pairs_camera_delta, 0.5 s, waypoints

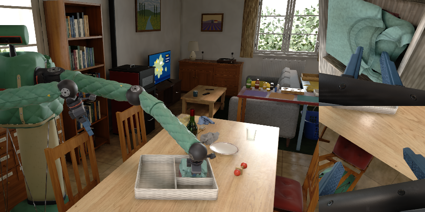R -326 104 1238, 36 85 39, 33 28 -90, 108. L 185 344 1411, 2 61 79, -2 79 -61, 32. Base. Camera 811, 0 -95 -30

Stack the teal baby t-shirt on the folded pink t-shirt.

R: position x=+0 y=+0 z=+0 rotation rx=-0.1 ry=+0.8 rz=+0.5 | L: position x=+1 y=+0 z=+11 rotation rx=+0.3 ry=-0.2 rz=+0.1 | base forward=+0 left=+0 turn_left=+0.0
